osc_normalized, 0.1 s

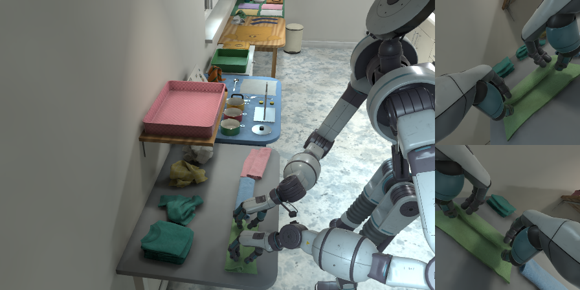R 518 208 781, 30 -1 -95, 94 17 29, 18, tips 21 38 153, 30 78 154, 6 77 154. L 514 369 779, 30 1 -95, -94 17 -29, 19, tips 21 -39 154, 30 -78 155, 6 -78 155. Base. Camera 456 1285 1892, 13 -82 -56, -99 -15 -1

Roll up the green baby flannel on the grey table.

[-0.002, -0.001, -0.002, 0.003, 0.065, 0.001, 0.69, 0.000, 0.000, 0.000, 0.000, 0.000, 0.000, 0.000, 0.000, 0.000, -0.004, -0.003, 0.000, 0.000, 0.065, 0.000, 0.68, 0.000, 0.000, 0.000, 0.000, 0.000, 0.000, 0.000, 0.000, 0.000, 0.000, 0.000, 0.000]
